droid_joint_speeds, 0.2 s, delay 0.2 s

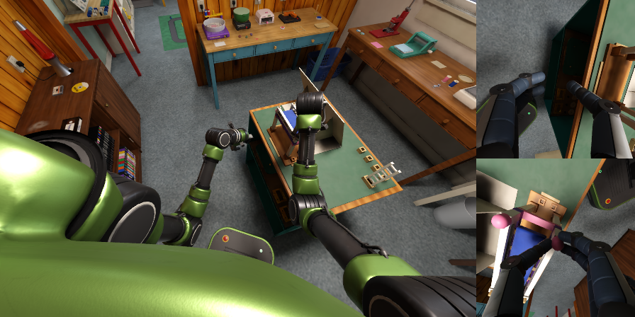R joints -17 27 101 -25 -96 -148, 622 -104 231, -1 1 -100, -91 43 1, 8, tips 0 -13 145, 12 12 146, -12 13 146. L joints -3 -2 118 30 -67 130, 556 143 141, 37 -3 -93, 61 -75 26, 34, tips 0 26 146, 12 -25 146, -12 -25 146. Torso joints 627. Base. Camera 97 20 835, 47 15 -87, 30 -96 0

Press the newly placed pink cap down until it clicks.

[0.00, 0.00, -0.01, 0.00, 0.00, 0.00, 0.92, 0.000, -0.029, 0.008, 0.000, 0.026, 0.008, 0.000, 0.026, 0.007, 0.00, 0.00, 0.00, 0.00, 0.00, 0.00, 0.73, 0.000, 0.000, 0.000, 0.000, 0.000, 0.000, 0.000, 0.000, 0.000, 0.000, 0.000, 0.000, 0.00]
